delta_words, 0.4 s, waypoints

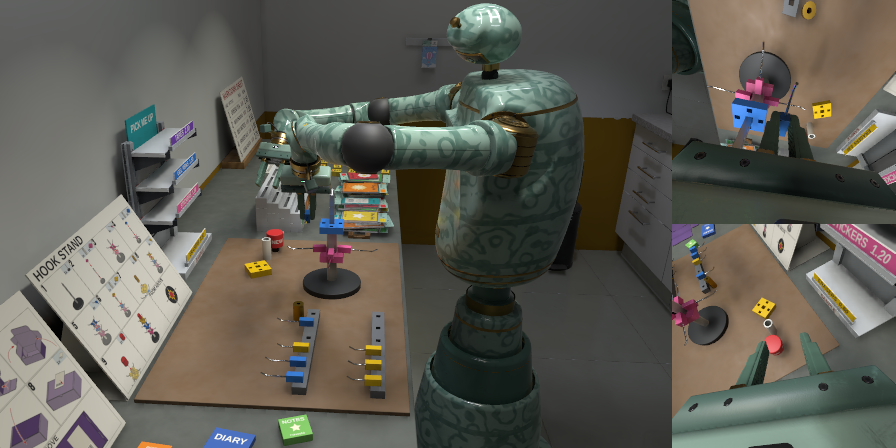R -196 553 1652, -26 71 -66, -93 0 38, 45. L -66 522 1331, 1 97 25, -100 -1 6, 13. Base. Camera 1549, 0 38 92, 100 0 0

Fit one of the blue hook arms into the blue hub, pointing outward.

R right 1 down 1 away 1 L right 35 away 5 close 13 B500500500
